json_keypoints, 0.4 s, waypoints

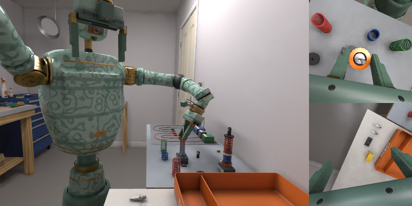R 451 -169 1304, 0 0 -100, 11 99 0, 110. L 433 263 989, -26 -38 -89, -82 57 0, 39. Base. Camera 856 -404 1242, -67 73 -13, 73 68 3
{"right": {"points": [450.7, -169.2, 1423.9, 443.2, -233.8, 1303.9, 457.9, -104.6, 1303.9]}, "left": {"points": [464.4, 308.6, 1095.4, 408.6, 279.7, 989.0, 456.6, 245.9, 989.2]}, "base": [0.0, 0.0, 0.000]}

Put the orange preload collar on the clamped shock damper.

{"right": {"points": [450.8, -169.3, 1423.8, 443.3, -233.8, 1303.8, 458.0, -104.7, 1303.8]}, "left": {"points": [464.2, 308.8, 1077.6, 412.5, 277.2, 971.2, 452.5, 249.1, 971.3]}, "base": [0.2, 0.2, 0.000]}
